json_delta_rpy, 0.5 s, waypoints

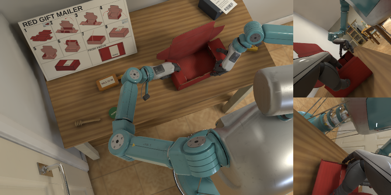R 402 -72 844, 44 31 -84, -73 66 -13, 68, tips 10 -13 121, 16 96 126, 6 44 74. L 442 107 833, 1 -51 -86, 0 86 -51, 16, tips 15 -25 124, 16 -68 125, 7 -44 72. Base. Camera 41 438 2139, 26 -13 -96, -42 -91 1

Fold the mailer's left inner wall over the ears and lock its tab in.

{"right": {"position": {"x": -1.6, "y": 0.2, "z": -9.0}, "rotation": {"roll": 0.7, "pitch": 2.0, "yaw": 0.1}, "grip": 0.56, "thumb": {"thumb_x": 10.0, "thumb_y": 6.0, "thumb_z": 2.0}, "index": {"index_x": -0.3, "index_y": -5.5, "index_z": 0.8}, "middle": {"middle_x": 0.0, "middle_y": 0.0, "middle_z": -0.4}}, "left": {"position": {"x": -0.1, "y": -3.1, "z": -21.6}, "rotation": {"roll": 8.5, "pitch": 0.0, "yaw": 0.1}, "grip": 0.00, "thumb": {"thumb_x": 0.6, "thumb_y": -5.8, "thumb_z": -1.0}, "index": {"index_x": 0.1, "index_y": 2.2, "index_z": -0.8}, "middle": {"middle_x": 0.0, "middle_y": -0.3, "middle_z": -4.4}}, "base": {"forward": 0.0, "left": 0.1, "turn_left": 0.0}}
